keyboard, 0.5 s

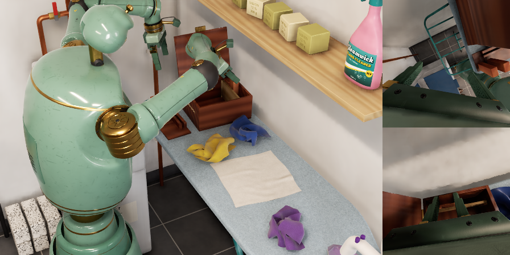R 145 1015 1750, 62 74 25, 38 -1 -92, 34. L -122 984 1838, 17 98 -4, -18 0 -98, 110. Base. Camera 2016, -1 58 82, 100 1 0

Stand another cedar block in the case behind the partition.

R> f8 x17
